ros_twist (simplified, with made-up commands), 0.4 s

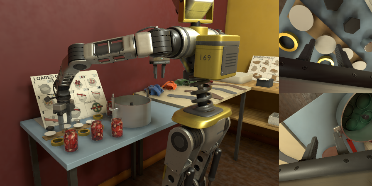R 346 -127 257, 0 -1 -100, 27 96 0, 41. L 512 393 47, 0 1 -100, 49 -87 0, 52. Base. Camera -482 821 469, 70 -67 -24, -69 -73 0

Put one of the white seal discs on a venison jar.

right_twist: {linear: {x: -0.001, y: -0.001, z: 0.000}, angular: {x: 0.00, y: 0.00, z: 0.00}}
right_gripper: {position: 0.041}
left_twist: {linear: {x: -0.132, y: -0.059, z: 0.148}, angular: {x: -0.01, y: 0.00, z: 0.00}}
left_gripper: {position: 0.049}
cmd_vel: {linear: {x: 0.000, y: 0.000}, angular: {z: 0.000}}
